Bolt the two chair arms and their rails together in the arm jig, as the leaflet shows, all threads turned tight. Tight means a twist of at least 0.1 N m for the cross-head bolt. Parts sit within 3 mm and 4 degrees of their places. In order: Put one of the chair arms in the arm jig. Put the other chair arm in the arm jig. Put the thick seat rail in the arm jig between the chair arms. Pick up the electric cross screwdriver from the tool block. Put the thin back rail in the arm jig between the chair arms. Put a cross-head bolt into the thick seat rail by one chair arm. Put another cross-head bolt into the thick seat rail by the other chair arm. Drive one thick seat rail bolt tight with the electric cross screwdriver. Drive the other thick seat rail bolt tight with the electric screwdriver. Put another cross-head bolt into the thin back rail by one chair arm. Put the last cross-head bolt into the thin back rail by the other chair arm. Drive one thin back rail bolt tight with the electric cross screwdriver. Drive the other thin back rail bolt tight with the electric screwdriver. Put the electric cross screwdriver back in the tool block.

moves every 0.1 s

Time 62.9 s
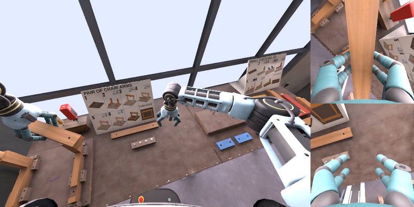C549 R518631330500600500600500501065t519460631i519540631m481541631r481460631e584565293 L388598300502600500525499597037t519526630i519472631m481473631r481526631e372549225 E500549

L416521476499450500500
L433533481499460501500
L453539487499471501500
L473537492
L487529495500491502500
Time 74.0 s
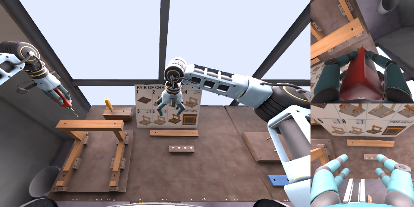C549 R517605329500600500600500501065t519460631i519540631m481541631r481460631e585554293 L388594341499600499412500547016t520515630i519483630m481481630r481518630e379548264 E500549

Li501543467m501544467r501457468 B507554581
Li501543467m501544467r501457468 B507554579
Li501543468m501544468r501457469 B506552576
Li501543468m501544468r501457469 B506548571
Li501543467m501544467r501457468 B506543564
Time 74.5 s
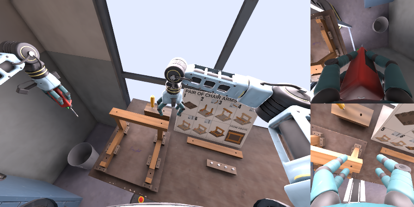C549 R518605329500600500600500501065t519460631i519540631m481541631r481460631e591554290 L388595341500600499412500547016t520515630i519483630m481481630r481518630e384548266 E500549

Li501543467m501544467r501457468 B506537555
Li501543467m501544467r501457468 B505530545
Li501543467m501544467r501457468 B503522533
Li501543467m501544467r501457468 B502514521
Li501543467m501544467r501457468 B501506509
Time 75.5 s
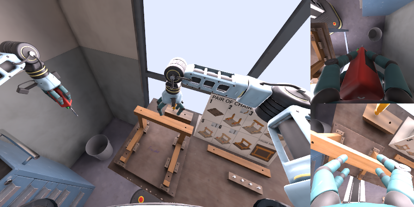C549 R517605329500600500600500501065t519460631i519540631m481541631r481460631e585554293 L388594341500600499412500548016t520515630i519483630m481481630r481518630e380548265 E500549

Li502543467m502544467r502457468
Li502543467m502544467r502457468
Li502543467m502544467r502457468
Li502543467m502544467r502457468
Li502543467m502544467r502457468
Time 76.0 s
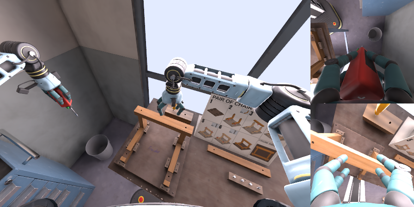C549 R518605329500600500600500501065t519460631i519540631m481541631r481460631e585554293 L388594341499600499412500548016t519515630i519483630m481481630r481518630e380548265 E500549

Li502543467m502544467r502457468
Li502543467m502544467r502457468
Li502543467m502544467r502457468
R503499498t500505500i500495500m500495500r500505500 Li502543467m502544467r502457468
R509497499500504500500 Li502543467m502544467r502457468
R518495498500509500500t500505500i500495500m500495500r500505500 Li502543467m502544467r502457468
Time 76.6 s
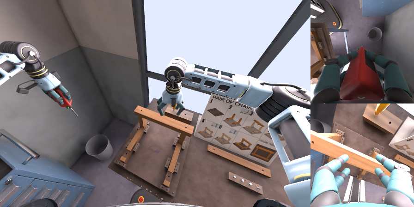C549 R518605329500600500600500501058t519463631i519537631m481538631r481463631e586554293 L388595341500600499412500547016t519515630i519483630m481481630r481518630e380548265 E500549

R537492497500519500500t500508499i500488499m500488499r500513499 Li502543467m502544467r502457468
R556490494500528500500t500501500i500499500m500499500r500502500 Li502543467m502544467r502457468
R575491489500538500500i500501500m500500501 Li502543467m502544467r502457468
R588496482500546500500m500503501 Li502543467m502544467r502457468
R593505474500551500500 Li502543467m502544467r502457468
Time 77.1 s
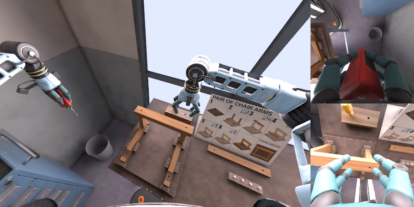C549 R538602327499600501593501464052t519466631i519534631m481534631r481467631e602553283 L388595341500600499412500548016t519515630i519483630m481481630r481518630e380548265 E500549

R593514466499552500500 Li502543467m502544467r502457468
R590524460499552500500 Li502543467m502544467r502457468
R587531457499551499500 Li502543467m502544467r502457468
R583539455499550499500 Li502543467m502544467r502457468
R580545455499548499500 Li502543467m502544467r502457468
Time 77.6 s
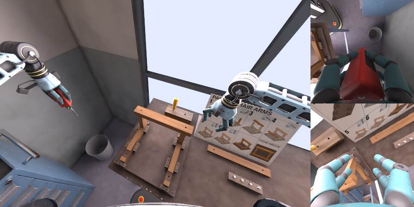C549 R568609315499600501556501417053t519465631i519535631m481534631r481466631e622554255 L388594341500600499412500548016t519515630i519483630m481481630r481518630e380548265 E500549

R577552456499547499500 Li502543467m502544467r502457468
R574557458499545500500 Li502543467m502544467r502457468
R570562461499543500500 Li502543467m502544467r502457468
R567566464500541499500 Li502543467m502544467r502457468
R562570467500539499500 Li502543467m502544467r502457468
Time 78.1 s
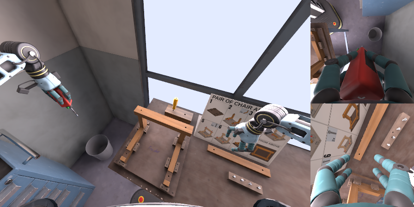C549 R597630300499600500498500400053t519465631i519535631m481534632r481466631e627550232 L388594341500600499412500548016t519515630i519483630m481481630r481518630e380548266 E500549

R557572471500535499500 Li502543467m502544467r502457468
R546569477500528499500 Li502543467m502544467r502457468
R534563483500520499500 Li502543467m502544467r502457468
R520550490501512499500 Lt498472486i502543467m502544467r502457468
R509536495 Li502543467m502544467r502457468
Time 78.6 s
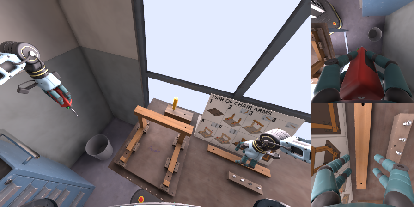C549 R616659290499600499457499410053t519465631i519535631m481534632r481466631e626553233 L388594341499600499412500548016t519516630i519483630m481481630r481518630e380548266 E500549

R503521498 Li502543467m502544467r502457468
Lt498472485i502543467m502544467r502457468
Li502543467m502544467r502457468
Li502543467m502544467r502457468
R500500499500500500500 Li502543467m502544467r502457468
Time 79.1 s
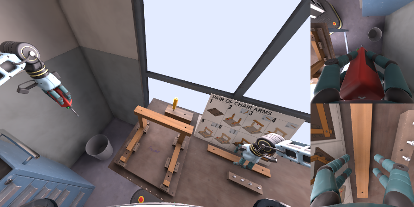C549 R617664290500600500456500410053t519465631i519535631m481534632r481466631e626555236 L388594341499600499412500547016t519516630i519483630m481481630r481518630e380548265 E500549

Li502543467m502544467r502457468
Li502543467m502544467r502457468
R499505500 Li502543467m502544467r502457468
R499510500 Li502543467m502544467r502457468
R499513500 Li502543467m502544467r502457468
R499512500 Li502543467m502544467r502457468
R499508499 Li502543467m502544467r502457468
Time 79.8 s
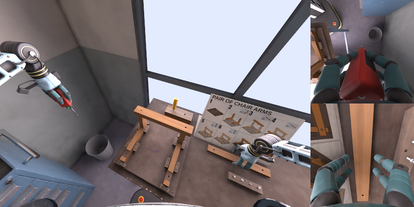C549 R616667290500600500456500410053t519465631i519535631m481534632r481466631e626557238 L388594341499600499412500548016t519516630i519483630m481481630r481518630e380548265 E500549

Li502543467m502544467r502457468
Li502543467m502544467r502457467
Li502543467m502544467r502457467
R500500499 Li502543467m502544467r502457468
Li502543467m502544467r502457468
Rt500505500i500495500m500495499r500505500 Li502543467m502544467r502457468
R500502499 Li502543467m502544467r502457468
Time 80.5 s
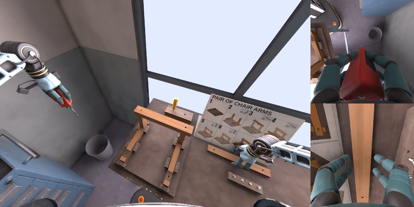C549 R616668290500600500456500410052t519466631i519534631m481534631r481467631e626557238 L388594341499600499412500548016t519516630i519483630m481481630r481518630e380548265 E500549

R500504499t500505500i500495500m500495500 Li502543467m502544467r502457468
R500504499t500505500i500495500m500495500r500505500 Li502543467m502544467r502457468
Rt500505500i500495500m500495500r500505500 Li502543467m502544467r502457468
R501501499t500505500i500495500m500495500 Li502543467m502544467r502457468
Rt500502500i500495500m500495500r500504500 Li502543467m502544467r503457468
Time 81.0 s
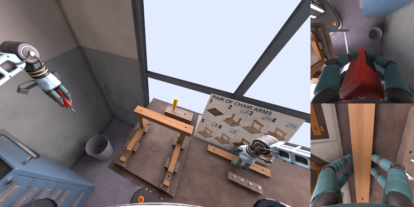C549 R616670290500600500456500410038t519473631i519528631m481527631r481473631e626558239 L388594341499600499412500548016t519516630i519483630m481481630r481518630e380548265 E500549

Rt500506498i500491498m500491498r500509498 Li502543467m503544467r503457468
Rt500519493i500472489m500471489r500528489 Li503543467m503544467r503457468
Rt500531486i500457476m500456475r500543476 Li503543467m503544467r503457468
Rt500533484i500453471m500452470r500547471 Li503543467m503544467r503457468
R500495499m500453470 Li503543467m503544467r503457468
R500490499i500453471r500545472 Li503543467m503544467r503457468
R500480499 Lt498472486i503543467m503544467r503457468
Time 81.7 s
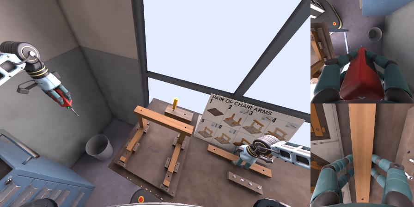C549 R616669290500600500456500410033t519476630i519525631m481525631r481476630e626558238 L388594341499600499412500548016t519516630i519483630m481481630r481518630e380548265 E500549

R500471499 Li503543467m503544467r503457468
R500463499 Li503543467m503544467r503457468
R500461499 Li503543467m503544467r503457468
R500466499499500500500 Li503543467m503544467r503457468
R500474499 Li503543467m503544467r503457468
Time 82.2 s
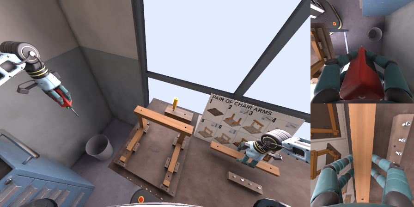C549 R616655290500600500456500410033t519476630i519525631m481525631r481476630e627552232 L388594341499600499412500547017t519516630i519483630m481481630r481518630e380548266 E500549

R500484499 Li503543467m503544467r503457468
Li503543467m503544467r503457468
Li503543467m503544467r503457468
Li503543467m503544467r503457468
Li503543467m503544467r503457468
Li503543467m503544467r503457468
Li503543467m503544467r503457468
Li503543467m503544467r503457468
R499499499 Li503543467m503544467r503457468
Li503543467m503544467r503457468
Li503543467m503544467r503457467
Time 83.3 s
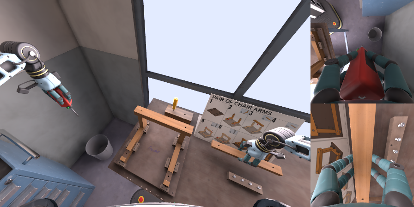C549 R616653290500600499456499410033t519476630i519525631m481525631r481476630e627550231 L388594341499600499412500548017t519516630i519483630m481481630r481518630e380548265 E500549

Li503543467m503544467r503457467
Li503543467m503544467r503457467
Li503543467m503544467r503457468
Li503543467m503544467r503457468
Li503543467m503544467r503457467
R499495499t499531486i500453470 Li503543467m503544467r503457467
R496488500 Li503543467m503544467r503457467
R491472502 Li503543467m503544467r503457467
R484453504 Li503543467m503544467r503457467
R476434507499500501500 Li503543467m503544467r503457467
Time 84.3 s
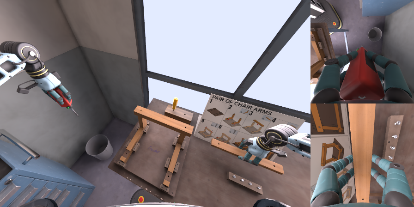C549 R614646291500600500456500410033t518476630i519525631m481525631r481476630e626548228 L388594341499600499412500548017t519516630i519483630m481481630r481518630e380548265 E500549

R468420508 Li503543467m503544467r503457467
R461412509498499501500 Li503543467m503544467r503457467
R455409509 Li503543467m503544467r503457467
R447412508497499501500 Li503543467m503544467r503457467
R439418508497500502500 Li503543467m503544467r503457467
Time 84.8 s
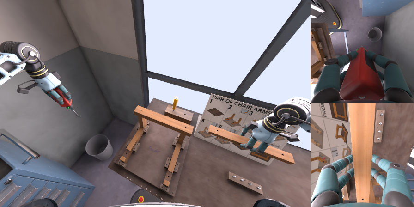C549 R601618295499600499456498410033t518476630i519525631m481525631r481476630e626545225 L388594341499600499412500548017t519516630i519483630m481481630r481518630e380548266 E500549

R428429506497500502500 Li503543467m503544467r503457467
R418442505497500502500 Li503543467m503544467r503457467
R409460502496499502500e488518579 Li503543467m503544467r503457467
R403480499496499502500e479519587 Li503543467m503544467r503457467
R400499495496499502500 Li503543467m503544467r503457467
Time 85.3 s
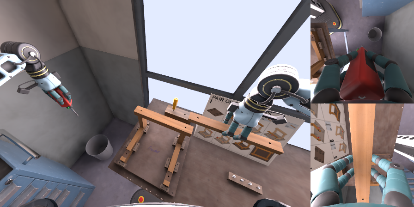C549 R568594298497600494456494410033t518476630i519525631m481525631r481476630e624551248 L388595341499600499412500548017t519516630i519483630m481481630r481518630e380548265 E500549

R400516491497499502500 Li503543467m503544467r503457467
R402529487 Li503543467m503544467r503457467
R405540484498499503500 Li503543467m503544467r503457467
R409549482498500503500 Li503543467m503544467r503457467
R413555480498500503500 Li503543467m503544467r503457467
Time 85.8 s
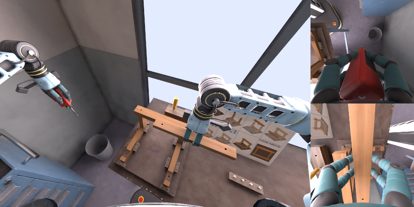C549 R532604294496599491457490410033t518476630i519525631m481525631r481476630e607560278 L388594341499600499412500547017t519516630i519483630m481481630r481518630e380548265 E500549

R417561478 Li503543467m503544467r503457467
R420564476499500503500 Li503543467m503544467r503457467
R424567476 Li503543467m503544467r503457467
R428569476499500503500 Li503543467m503544467r503457467
R437568478 Li503543467m503544467r503457467
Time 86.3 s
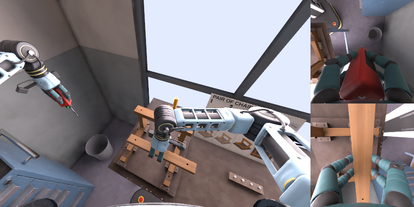C549 R502628287495599488457487411033t518476630i519525631m481525631r481476630e581575290 L388594341499600499412500547017t519516630i519483630m481481630r481518630e380548265 E500549

R450564481 Li503543467m503544467r503457467
R466553485 Li503543467m503544467r503457467
R481541490 Li503543467m503544467r503457467
R492528495 Li503543467m503544467r503457467
Li503543467m503544467r503457467
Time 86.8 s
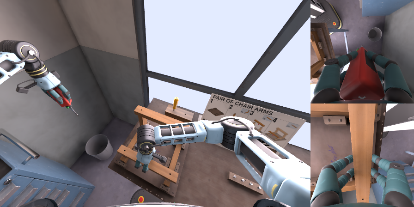C549 R488648283494599487457486411033t518476630i519525631m481525631r481476630e568585289 L388594341500600499412500547017t519516630i519483630m481481630r481518630e380548265 E500549

R500507498t500530486m500453469 Li503543467m503544467r503457467
Li503543467m503544467r503457467
Li503543467m503544467r503457467
Li503543467m503544467r503457467
Li503543467m503544467r503457467
Lt498473486i503543467m503544467r503457467
Li503543467m503544467r503457467
R502499499 Li503543467m503544467r503457467
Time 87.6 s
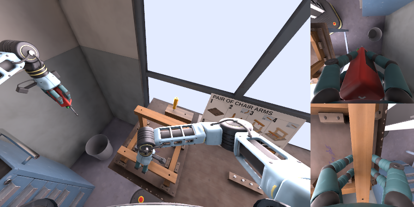C549 R488650283493599488457486411033t518476630i519525631m481525631r481476630e567586288 L388594341500600499412500548017t519516630i519483630m481481630r481518630e380548265 E500549

Li503543467m503544467r503457467
Li503543467m503544466r503457467
Li503543467m503544466r503457467
Li503543467m503544467r503457467
Li503543467m503544467r503457467
Li503543467m503544467r503457467
Li503543467m503544467r503457467
R501503499500499500500 Li503543467m503544467r503457467
R502508499 Li503543467m503544467r503457467
R502511499 Li503543467m503544467r503457467
R502511499 Li503543467m503544467r503457467
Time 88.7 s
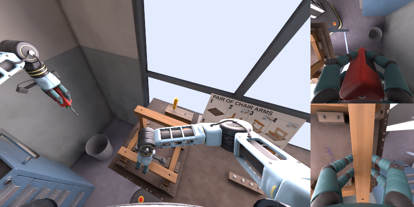C549 R488652283494599488458486410033t518476630i519525631m481525631r481476630e568586288 L388594341500600499412500548017t519516630i519483630m481481630r481518630e380548265 E500549

R502507501 Li503543467m503544467r503457467
R503504503501500499500 Li503543467m503544467r503457467
R502503501507500497500 Li503543467m503544467r503457467
R501504499513500494500 Li503543467m503544467r503457467
R501504498513500494500 Li503543467m503544467r503457467
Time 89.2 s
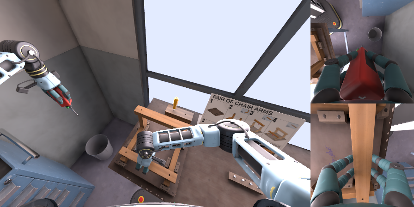C549 R488655283497600495457494410033t519476630i519525631m481525631r481476630e566587288 L388594341500600500412500548017t519516630i519483630m481481630r481518630e380548266 E500549

R501504499 Li503543467m503544467r503457467
Li503543467m503544467r503457467
Li503543467m503544467r503457467
Li503543467m503544467r503457467
Li503543467m503544467r503456467
Li503543467m503544467r503456467
Li503543467m503544467r503457467
Rt500523492i499462480m499461480r499536482 Li503543467m503544467r503457467
Rt500508498i500486496m500485496r500514496 Li503543467m503544467r503456467
R502500500t500499500i500501500m500501500r500499500 Li503543467m503544467r503456467
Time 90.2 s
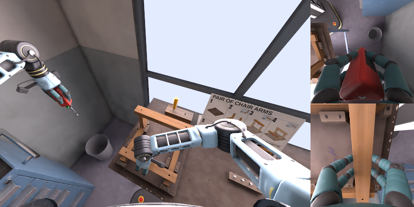C549 R488655283500600500457499410034t519476630i519526631m481526631r481476630e564587288 L388594341500600499412500548017t519516630i519483630m481481630r481518630e381548266 E500549

Rt500497500i500503500m500503500r500497500 Li503543467m503544467r503456467
Rt500495500i500504500m500504500r500495500 Li503543467m503544467r503456467
R502498500t500492500i500506500m500506500r500491500 Li503543467m503544467r503456467
R501495499t500493501i500507500m500507500 Li503543467m503544467r503456467
R501490499i500504500m500504500r500495501 Li503543467m503544467r503456467
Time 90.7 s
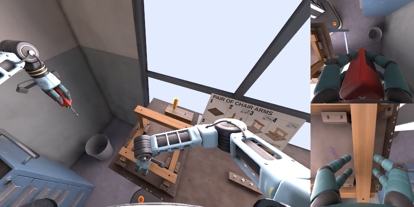C549 R488655283500600500457500410049t519468630i519533631m481533631r481468630e564587288 L388594341500600499412500547017t519516630i519483630m481481630r481518630e380548265 E500549

R501486498 Li503543467m503544467r503456467
R501484499 Li503543467m503544467r503456467
R501483499 Li503543467m503544467r503456467
R501486499 Li503543467m503544467r503456467
R501489499 Li503543467m503544467r503456467
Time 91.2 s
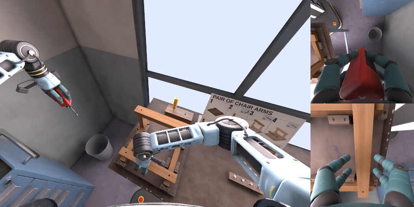C549 R488649283500600500457500410052t519466631i519535631m481534631r481466631e564585289 L388594341500600499412500547017t519516630i519483630m481481630r481518630e380548265 E500549

Li503543467m503544467r503456467
R501496499 Li503543467m503544467r503456467
Li503543467m503544467r503456467
Li503543467m503544467r503456467
Li503543467m503544467r503456467
Lt498473487i503543467m503544467r503456467
R502498499t500506500i500494500m500494500r500506500 Li503543467m503544467r503456467
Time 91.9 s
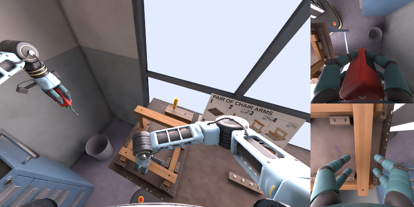C549 R488648283500600500457500410052t519466631i519535631m481534631r481466631e564584289 L388594341500600499412500548017t519516630i519483630m481481630r481518630e380548265 E500549

R506493498500501500500t500512500i500488500m500488500r500512500 Li503543467m503544467r503456467
R513484498500503500500t500512500i500488500m500488500r500512500 Li503543466m503544466r503456466
R525469498500507500500t500510500i500488500m500488500r500511500 Li503543466m503544466r503456466
R538453499500510500500t500508498i500488497m500487497r500513496e537479503 Lt498472486i503543466m503544466r503456466
R551439501500514500500t500503500i500497500m500496500r500504500e550472501 Li503543467m503544467r503456466
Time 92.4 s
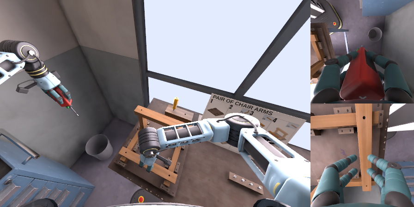C549 R496638283500600500451500413020t519482630i519518630m481517630r481483630e571582290 L388594341500600499412500548017t519516630i519483630m481482630r481518630e381548265 E500549

R562431503500517500500t500509497i500487496m500487496r500515495 Li503543467m503544467r503456466
R570429507500521499500t500518493i500475489m500475488r500525488 Li503543467m503544467r503456466
R576431511500523499500t500498501i500502501m500503501r500497501 Li503543467m503544467r503456466
R581437516500527499500 Lt498473486i503543467m503544467r503456466
R586446520499529499500 Li503543467m503544467r503456466
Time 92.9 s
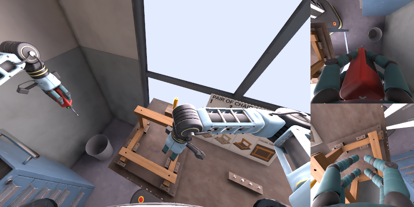C549 R519615287498600501431499428010t519486630i519512629m481512629r481488629e596569284 L388595341500600499412500548017t519516630i519483630m481482630r481518630e380548265 E500549

R592461522499532499500 Li503543467m503544467r503456466
R597478521499533498500i500503501 Li503543467m503544467r503456466
R599500515499533498500 Li503543467m503544467r503456466
R598520506500531498500 Li503543467m503544467r503456466
R593539495500527498500 Li503543467m503544467r503456466
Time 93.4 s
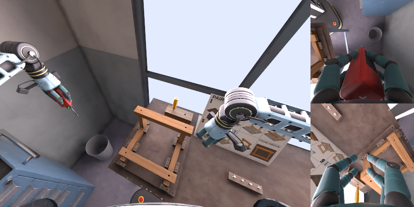C549 R554608294499600500407499463021t519482631i519518631m481518631r481482631e621558256 L388594341500600499412500548017t519516630i519483630m481482630r481518630e380548265 E500549

R586553484500523499500 Li503543467m503544467r503456466
R579563475500519499500 Li503543467m503544467r503456466
R573569468500515499500 Li503543467m503544467r503456466
R567573464501512498500 Li503543467m503544467r503456466
R561576461501510498500 Li503543467m503544467r503456466
